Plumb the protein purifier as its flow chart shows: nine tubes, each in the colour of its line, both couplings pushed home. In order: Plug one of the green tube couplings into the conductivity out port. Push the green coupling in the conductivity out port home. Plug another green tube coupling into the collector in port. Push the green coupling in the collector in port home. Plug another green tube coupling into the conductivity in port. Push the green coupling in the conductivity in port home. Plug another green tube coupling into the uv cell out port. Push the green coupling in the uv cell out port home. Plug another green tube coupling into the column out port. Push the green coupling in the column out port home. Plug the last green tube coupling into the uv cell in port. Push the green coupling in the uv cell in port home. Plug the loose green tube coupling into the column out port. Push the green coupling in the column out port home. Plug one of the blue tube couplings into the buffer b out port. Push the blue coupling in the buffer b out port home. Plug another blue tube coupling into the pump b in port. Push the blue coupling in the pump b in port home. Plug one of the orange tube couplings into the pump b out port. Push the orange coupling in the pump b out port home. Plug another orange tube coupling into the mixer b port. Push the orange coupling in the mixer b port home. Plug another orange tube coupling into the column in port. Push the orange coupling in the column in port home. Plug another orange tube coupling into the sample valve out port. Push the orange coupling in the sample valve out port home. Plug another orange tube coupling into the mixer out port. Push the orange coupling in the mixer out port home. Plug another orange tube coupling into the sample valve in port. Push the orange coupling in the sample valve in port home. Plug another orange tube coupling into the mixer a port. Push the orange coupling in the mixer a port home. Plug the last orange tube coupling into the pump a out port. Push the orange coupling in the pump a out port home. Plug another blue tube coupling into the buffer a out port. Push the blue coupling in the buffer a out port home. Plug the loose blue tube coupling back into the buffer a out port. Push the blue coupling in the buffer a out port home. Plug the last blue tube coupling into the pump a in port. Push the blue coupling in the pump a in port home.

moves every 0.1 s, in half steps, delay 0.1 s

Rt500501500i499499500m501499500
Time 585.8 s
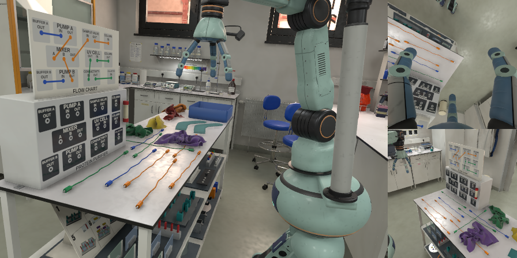C515 R511509438499600500470499405142t500418647i571541647m429541647e591458471

Rt500505500i493496501m507496501
Rt500523506i477487506m523487506
Rt500538507i474485505m526485505
Rt500538504i475485503m526485503
Rt500542496i478487500m522487500
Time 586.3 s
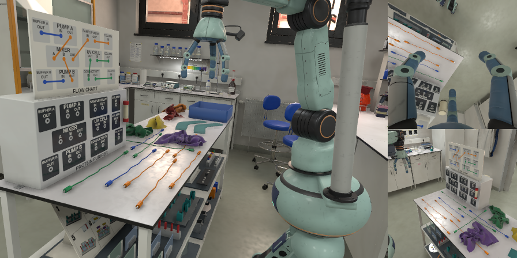C515 R511509438499600500470499405104t500441652i552530652m448530652e591458471

Rt500543486i483490497m517490497
Rt500541479i487493496m513493496
Rt500536472i491495496m509495496
Rt500528471i494497497
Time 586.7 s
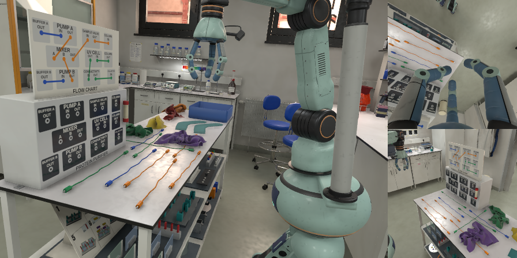C515 R511509438499600500470499405030t500496640i529516650m472516650e591458471

Rt500521475m503498498
Rt500512484
Rt500504489
Rt500501494
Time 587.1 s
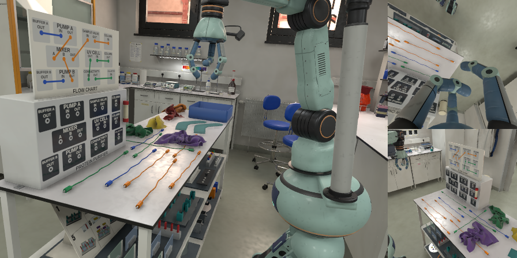C515 R511509438499600500470499405038t500528608i523513647m477513647e591458471

Rt500500495 B504502500
B515507500
B529514500
B541520500
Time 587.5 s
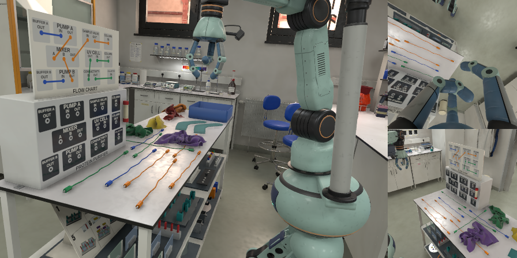C515 R510508438499600499470499405038t500528601i523513647m477513646e588458471

B549523500
B550523500
Rt500500501 B547522500
B539519500
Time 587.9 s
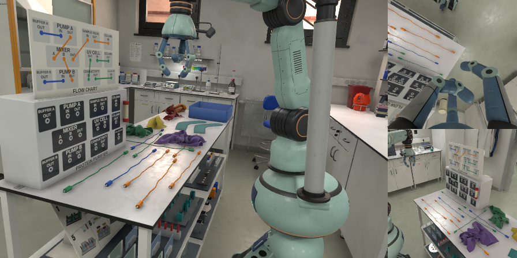C515 R484509435499600500470499405038t500528600i523513647m477513646e562458467

Rt500500501 B529514500
Rt500500501 B514506499
hold
hold
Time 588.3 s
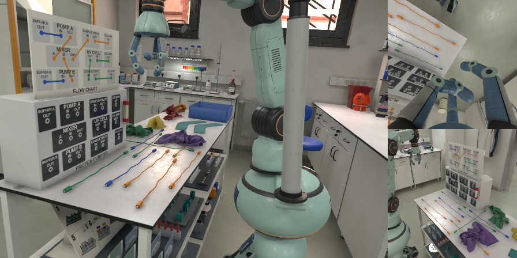C515 R471510433500600500470500405038t500528602i523513647m477513646e552458466

hold
hold
hold
hold
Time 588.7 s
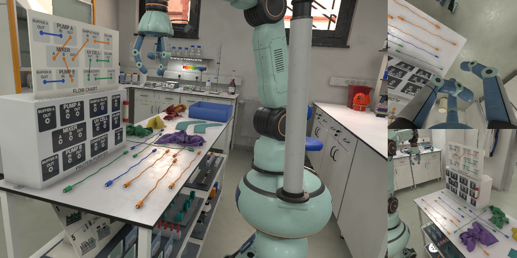C515 R473509433499600500470499405038t500528602i523513647m477513646e553458466

hold
hold
hold
hold
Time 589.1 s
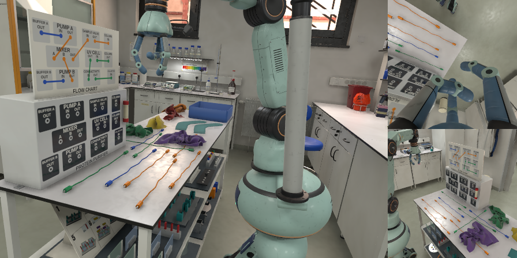C515 R473509433499600500470499405038t500528602i523513647m477513646e553458466

R500506500
R501518499e500518500
R501532499e499538501
R503544500e497552500
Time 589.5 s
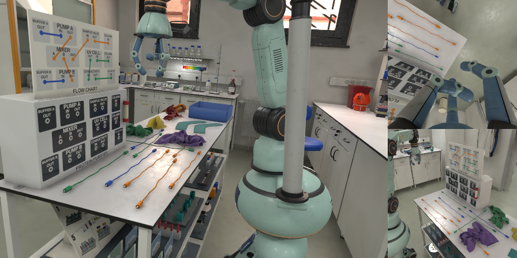C515 R473511433499600499470499405038t500528602i523513647m477513646e553458466

R504546499500500500500e499550501
R500548500e499546501
R496546501e499544501
R497540500e499542501
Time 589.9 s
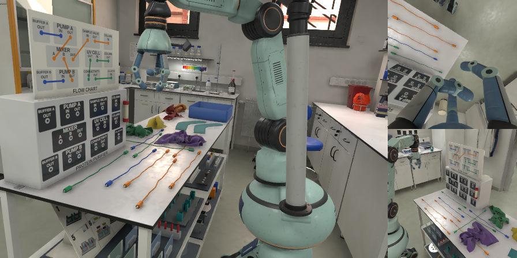C515 R474521433500600500470499405038t500528602i523513647m477513646e553469466

R500536500e500542500
R500540500e500542500
R500540500e501540501
R500540500e499540501
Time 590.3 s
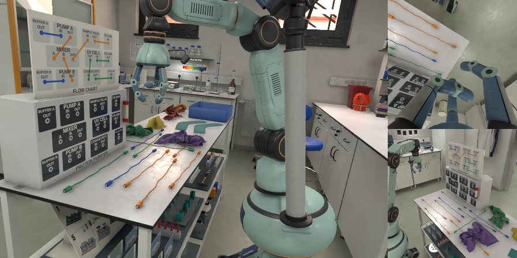C515 R473531433500600500470499405038t500528602i523513647m477513646e553481467

R500538500e499540501
R499540501e500540503
R499540501e500540503
R500536500e499540504
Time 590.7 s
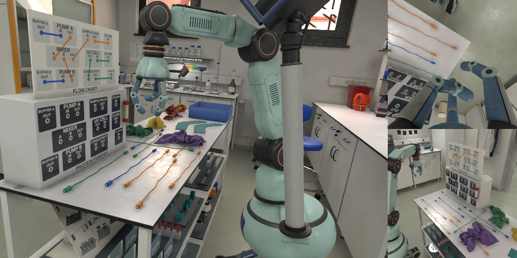C515 R473539434500600500470499405038t500528602i523513647m477513646e552487467

R501526499e499538504
R500512500e500524503
R500504500
hold
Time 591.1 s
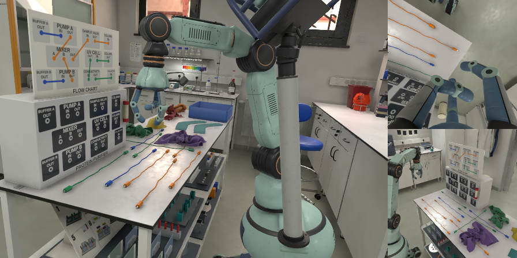C515 R473544434499600499470499405038t500528602i523513647m477513646e552495468

hold
hold
R491498525499500501500
R483496556494500503500
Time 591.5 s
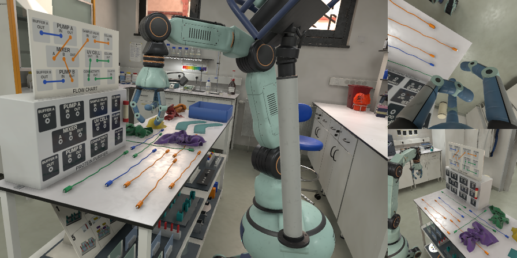C515 R473544433500600500470499405038t500528602i523513647m477513646e552495468

R474504588489500503500
R468518607487498504500
R464530614484498504500
R465534616482498507500
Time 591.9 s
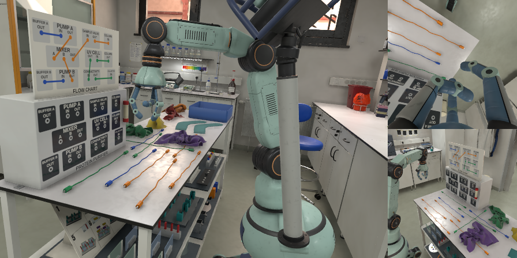C515 R468545450498600492471492405038t500528602i523513647m477513646e554494471

R465538616480498508500
R468542613479498507500
R468546610479498507500
R467548609479498507500
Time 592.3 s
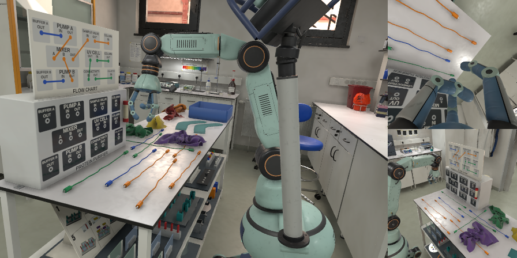C515 R460555477493596475474474407038t500528602i523513647m477513646e547497477

R467552612477498508500
R468556607476498507500
R470560603476498507500
R468564602477500506500
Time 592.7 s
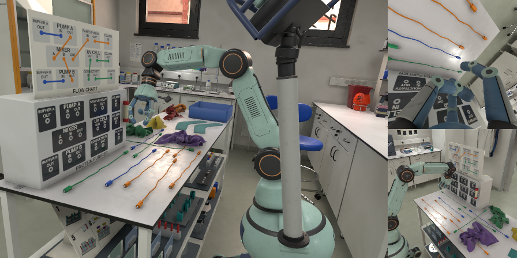C515 R453564498489591460477458412038t500528602i523513647m477513646e538503486

R470570600479500507500
R471576593479498507500
R474584588480498506500
R476592580483500506500
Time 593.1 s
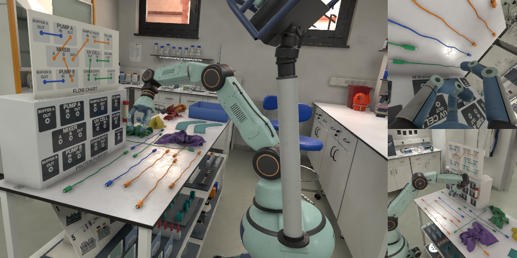C515 R446579519486582444480443420038t500528602i523513647m477513646e524518503

R481592561486500506500
R488588542487500504500
R493572524491500503500
R497554511496500501500
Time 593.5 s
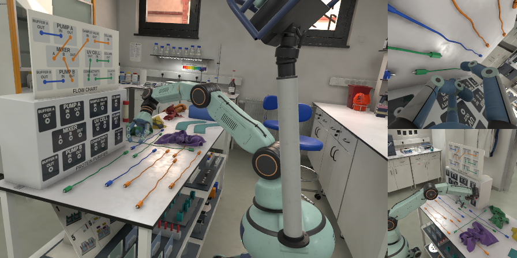C515 R442598533485574435483433428038t500528602i523513647m477513646e516537517

R497528503
R500510500
hold
hold
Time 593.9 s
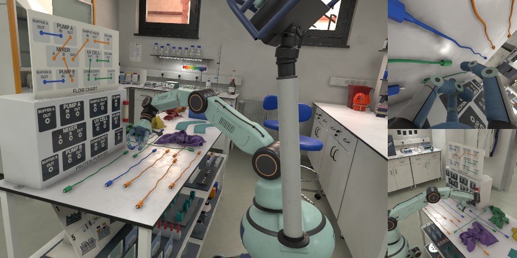C515 R442605534484573433484431429038t500528602i523513647m477513646e515542520

R499510501
R499520504
R500530506501498499500
R501532504
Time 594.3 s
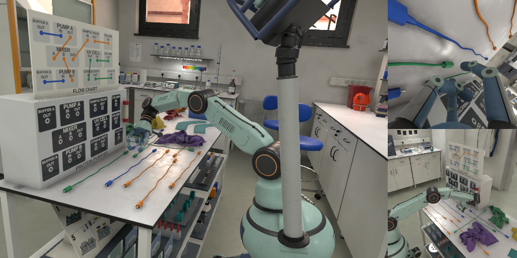C515 R442607534484573433483432429038t500528602i523513647m477513646e515543520

R501528501
R500520500
R500510500
R500504500
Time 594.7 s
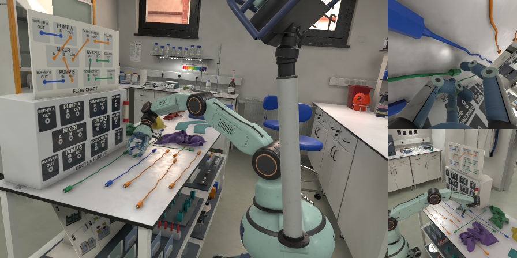C515 R442613535485573434484432428038t500528602i523513647m477513646e514546521

hold
hold
Ri492495500m509495500
Ri483490495m518490494
Ri481489492m519489492
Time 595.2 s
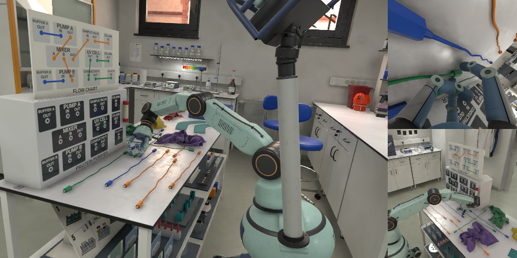C515 R442613535485573434484432428028t500528602i516510646m484510646e514546521

Ri480488489m520487487
Ri480488486m520488486
Ri479490485m520489485
Ri480492486m520492486
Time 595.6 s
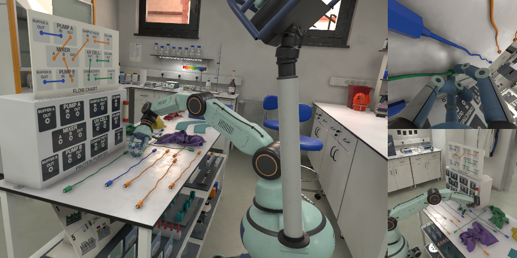C515 R442613535485573434484432428019t500528602i512503643m488503643e514546521

Ri480494488m520493487
hold
hold
R497484491500502500500
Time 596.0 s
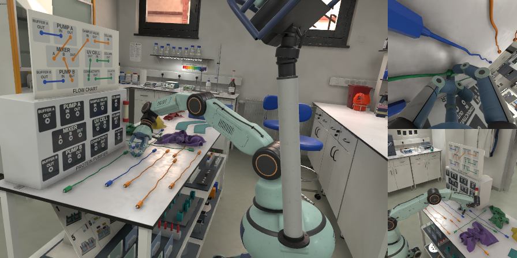C515 R442613535485573434484432428019t500528602i512502643m488502642e514546521

R494462477500504500500
R490456450503512500500
R489462429501520499500
R488470419501526499500
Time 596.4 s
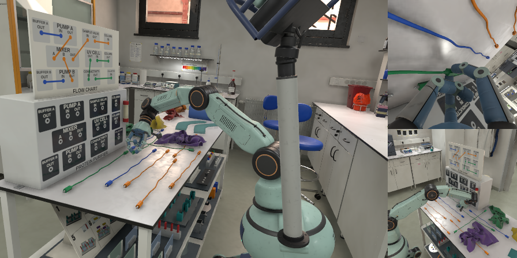C515 R440606527481574435479433429018t500528602i512499642m488499642e515538516

R485478416500530500500
R484482409500534500500
R485484408501536499500
R484482401503542500500
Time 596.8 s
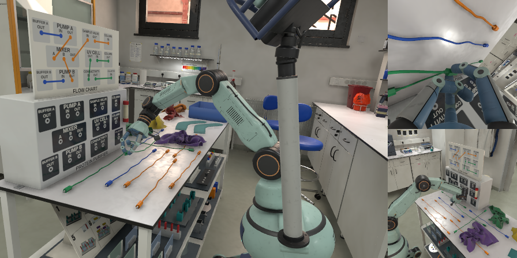C515 R436602509466574441463432436018t500528602i511499642m488499642e521521503

R482482397503548500500
R484484398501548499500
R484486401501550499500
R482486405501548499500
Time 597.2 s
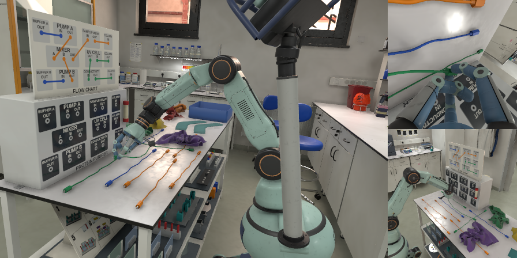C515 R432598487449574457443433452018t500528602i511499642m488499642e531507487

R485486414501550499500
R490488465501550499500
R494490525501548499500
R498494572500548500500
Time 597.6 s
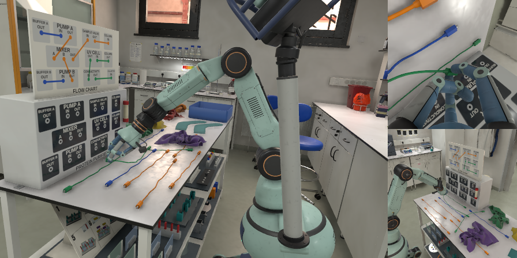C515 R429595478437575482428434479018t500528602i511499642m489499642e539500477

R501498595500548500500
R502500605501546499500
R498502606501544499500
R491508607501542499500
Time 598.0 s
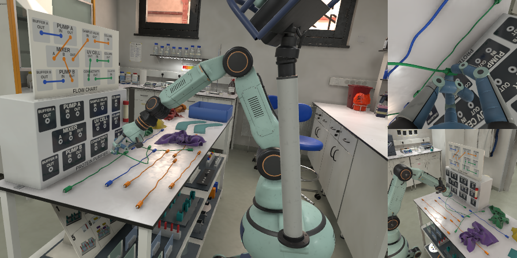C515 R429595496435576501424435502018t500528602i511499642m489499642e540500478

R480514605501538499500
R461518586501528499500
R449520562500518500500
R450516538
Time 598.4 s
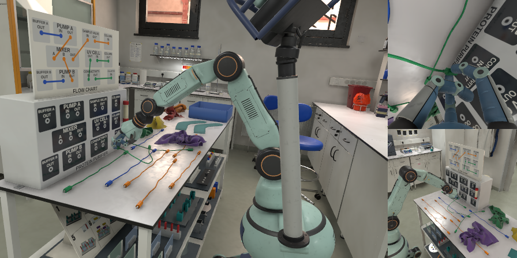C515 R422598516437576516427435520018t500528602i511499642m489499641e534504482

R459508521503502500500
R476502510
hold
hold
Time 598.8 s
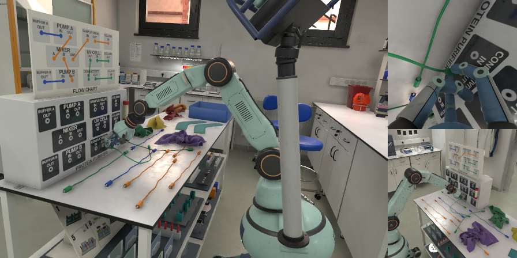C515 R415599520438576518427435521018t500528602i511499642m489499641e526510485

hold
R499500501497500494500
R496498501496500490500
R494498503496500487500
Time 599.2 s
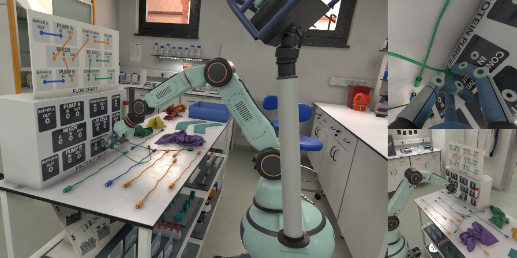C515 R415599520440578517425437522018t500528602i511499642m489498642e526510485

R497498503496498487500
R499498501497498491500
R499500501499500496500
R484500504
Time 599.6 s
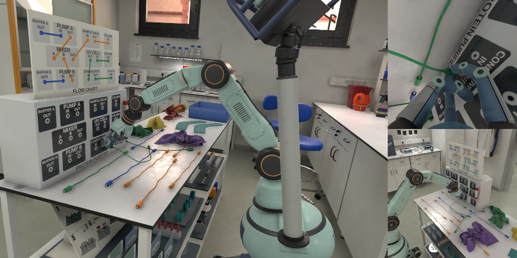C515 R415599521445582515421443523018t500528602i511499642m489498642e524512486

R472500508
R470498510
R476496507
R480492506
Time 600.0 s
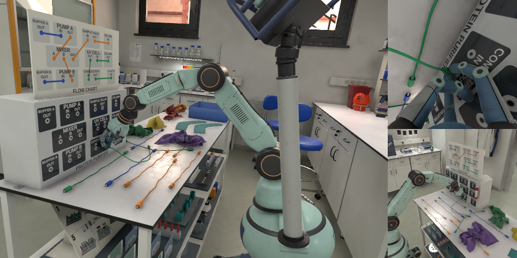C515 R410599522446583515420444523020t500528602i511495640m489494640e520515487

R484496504
R490498504
R494498503
R503498500
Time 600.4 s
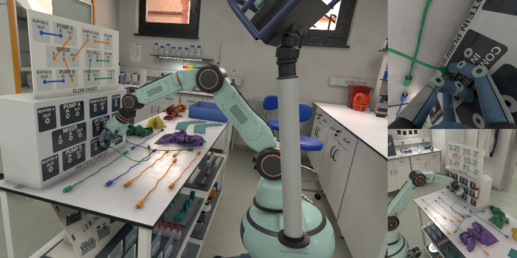C515 R409598522446583515420444523021t500528602i511494640m489491639e519516488

R510498499
hold
hold
hold
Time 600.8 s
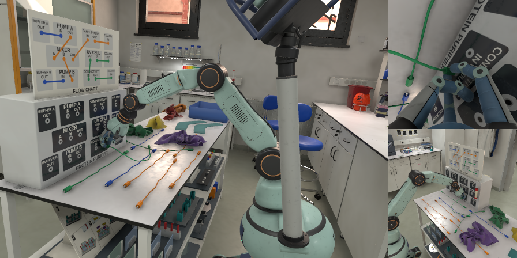C515 R410598522446583515421444523019t500528602i511497642m489494640e520515487

Ri510506500m488507502
Ri510506498m489506499
Ri510506498m490506498
R501500499i508507503m491509503
Ri501506505m499508506
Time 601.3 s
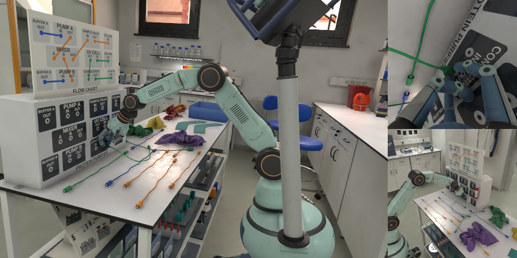C515 R410598522446583515421443523029t500528602i519502640m480500639e520515487

Ri495504505m505506505
Ri495502503m506503503
Ri495501502m505502502
Ri495502503m505503503
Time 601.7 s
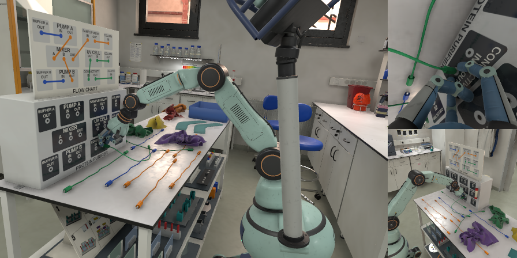C515 R410598522446583515421444523030t500528602i518508645m482508645e521515487

Ri495504503m506504503
Ri496505502m505505502
Rm503506501
R496496501t500487522i500500498m500500498
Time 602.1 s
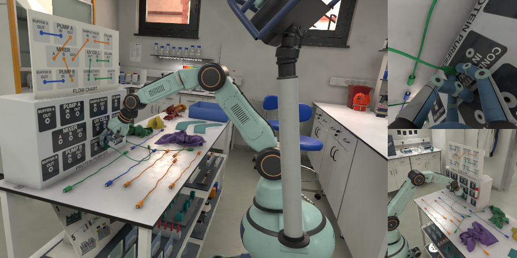C515 R411598522446583515421444523024t500528602i514509648m486508648e521514487

R503474500t500451543i508504498m492504498
R510454499t500452538i510505498m490505498
R514456497499504504500i507504500m492504500
R511470497497510511500i502501501m497501501
